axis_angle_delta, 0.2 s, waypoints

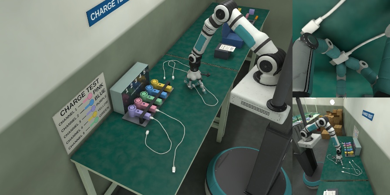R 549 -52 -1, 0 0 -100, 50 87 0, 16, tips 0 -16 132, 109 -36 133, 9 13 132, -9 13 132, -108 -35 133. Base. Camera -248 1257 1218, 53 -54 -65, -75 -65 -7

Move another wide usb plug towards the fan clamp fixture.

position: 0.0 0.0 0.4; gripper: 0.1; thumb: 0.0 0.2 -0.1; index: -0.6 0.2 0.5; middle: -0.1 -0.2 -0.1; ring: 0.1 -0.2 -0.1; little: 0.5 0.2 0.4
